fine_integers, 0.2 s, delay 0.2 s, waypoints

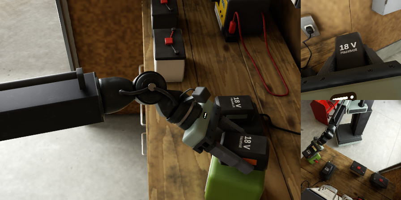R 667 709 156, 82 34 -47, 43 -90 11, 66. Camera 819 244 784, -48 51 -72, 73 68 0
66739,70913,15630,-24951,-6490,-15403,6597

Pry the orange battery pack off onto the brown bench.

66738,70881,15709,-24908,-6515,-15400,6216
